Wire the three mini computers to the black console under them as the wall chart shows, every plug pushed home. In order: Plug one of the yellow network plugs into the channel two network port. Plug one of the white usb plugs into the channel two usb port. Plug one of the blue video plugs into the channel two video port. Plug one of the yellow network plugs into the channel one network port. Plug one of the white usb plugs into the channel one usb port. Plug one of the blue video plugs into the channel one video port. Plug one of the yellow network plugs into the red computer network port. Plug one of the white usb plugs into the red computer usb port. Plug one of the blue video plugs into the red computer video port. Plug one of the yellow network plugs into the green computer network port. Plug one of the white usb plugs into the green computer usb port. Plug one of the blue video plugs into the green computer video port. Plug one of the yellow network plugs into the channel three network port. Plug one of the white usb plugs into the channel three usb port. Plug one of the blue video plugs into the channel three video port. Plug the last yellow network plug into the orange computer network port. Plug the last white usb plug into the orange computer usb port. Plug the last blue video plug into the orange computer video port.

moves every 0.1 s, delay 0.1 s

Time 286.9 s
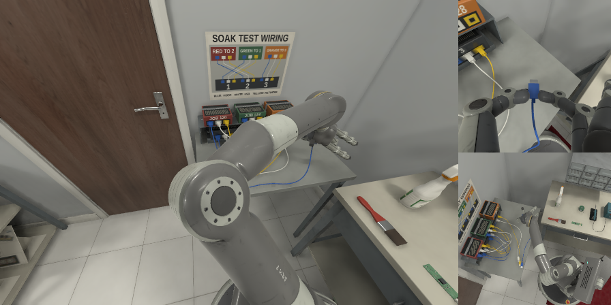C542 R596600386542577548581492442014t500479657i530627655m500516660r470624658e499549280 E517541

R475517529501484501500
R476518529501484501500
R478519529501485501500
R479520530501485501500
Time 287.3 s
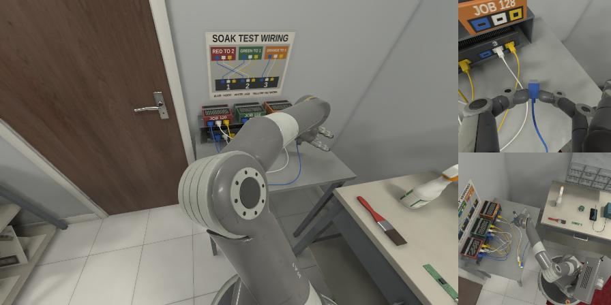C542 R584608400529577557593492464014t500479657i530627655m500516660r470624658e506544280 E517541

R479521530501485502500
R481520530501485502500
R482521530501485501500
R484520528501486501500
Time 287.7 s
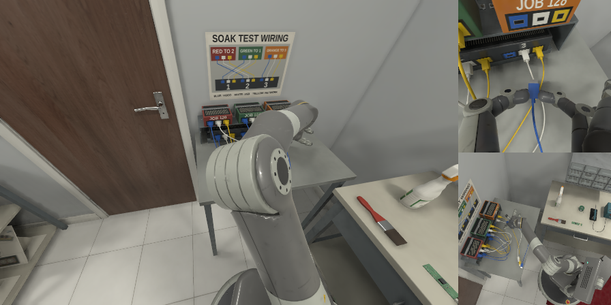C542 R573617415514578562599494486014t500479657i530627655m500516660r470624658e515542286 E517541

R487517525501487501500
R490515522501489501500
R493511517501492501500
R496508512500495501500
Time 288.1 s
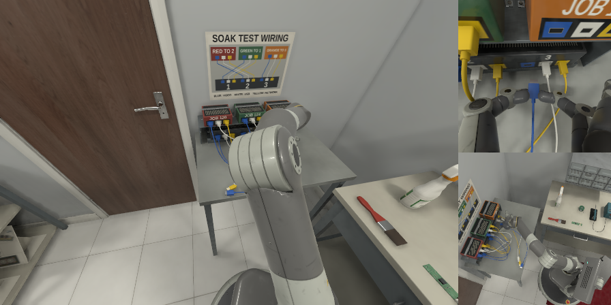C542 R566624427501577563600494506014t500479657i530627655m500516660r470624658e522545295 E517541

R499505507500497501500
R500504503501498500500
R501501500501499500500
R501500499
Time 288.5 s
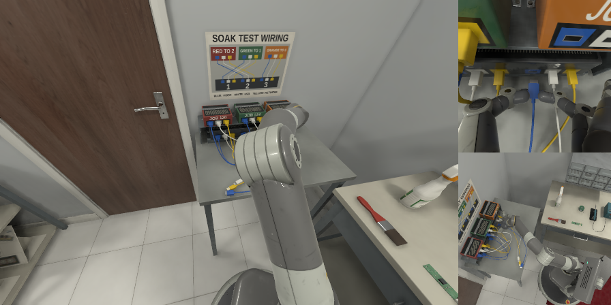C542 R564627431497577563599495512014t500479657i530627655m500516660r470624658e524547299 E517541

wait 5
R502500498
hold
hold
hold
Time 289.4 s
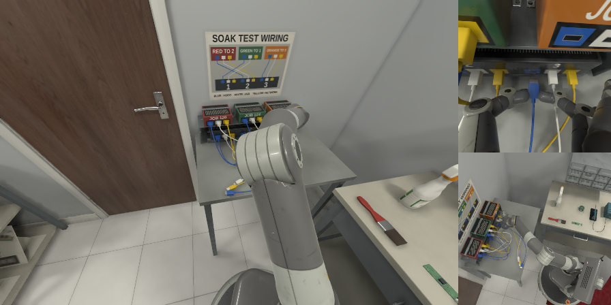C542 R565627431496577563599495512014t500479657i530627655m500516660r470624658e525547299 E517541

R500500500
R500500503
R499500506500499500500e488519518
R499500507
R498500507
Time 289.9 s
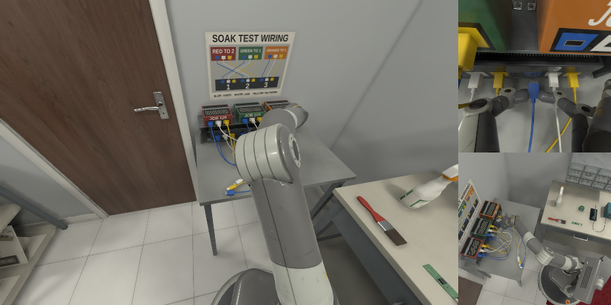C542 R564627433496577563599495513014t500479657i530627655m500516660r470624658e524548301 E517541

R500500505
R500500503
hold
R500500501
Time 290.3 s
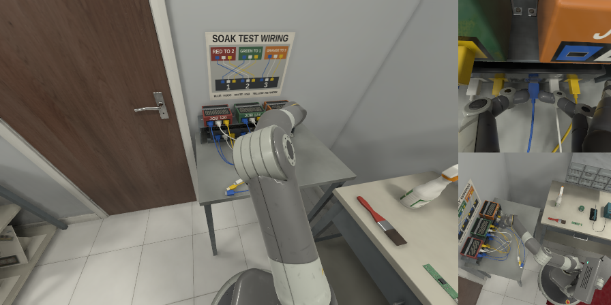C542 R563627436496578563599495513014t500479657i530627655m500516660r470624658e524550303 E517541

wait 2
R500501502
R500501503
R500501506
R499502508
